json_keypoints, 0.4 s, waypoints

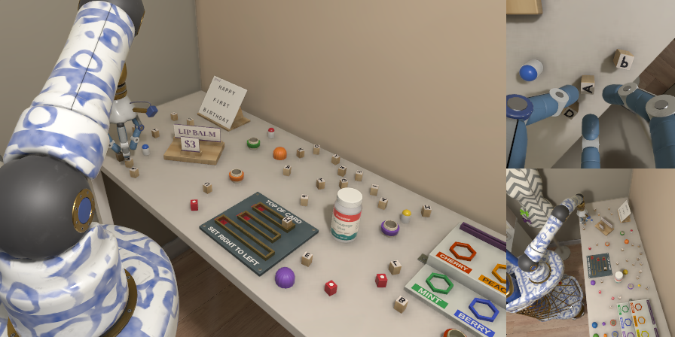R 541 328 789, 0 0 -100, -96 27 0, 28, tips 0 -22 147, 19 11 146, -19 11 146. Base. Camera -165 -361 1361, 75 34 -56, 42 -91 0
{"arm": {"points": [541.0, 328.2, 908.7, 563.9, 321.9, 788.7, 518.0, 335.0, 788.8], "thumb": [0.0, -22.1, 146.8], "index": [19.3, 10.7, 146.5], "middle": [-18.6, 10.6, 146.3]}, "base": [0.0, 0.0, 0.000]}

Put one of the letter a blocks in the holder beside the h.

{"arm": {"points": [544.1, 330.9, 874.6, 567.9, 322.8, 754.6, 519.9, 339.4, 754.7], "thumb": [0.0, -23.7, 146.0], "index": [19.4, 11.1, 146.6], "middle": [-20.4, 11.5, 146.3]}}
